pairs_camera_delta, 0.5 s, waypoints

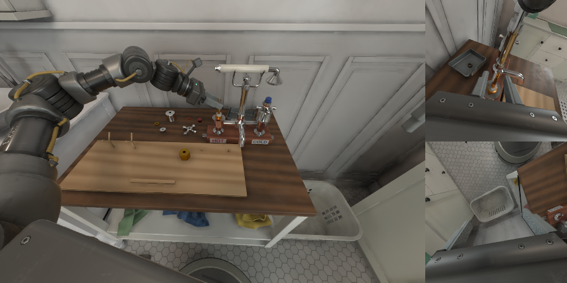R 462 -22 292, 0 71 70, -96 -19 20, 110. L 21 -145 565, 84 31 44, 13 68 -72, 33. Base. Head 16 44. Camera 459, 0 -72 -70

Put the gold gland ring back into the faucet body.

R: position x=+0 y=+1 z=+0 | L: position x=-52 y=-49 z=-26 rotation rx=+0.0 ry=+0.3 rz=+0.4 | base forward=+0 left=+0 turn_left=+0.0
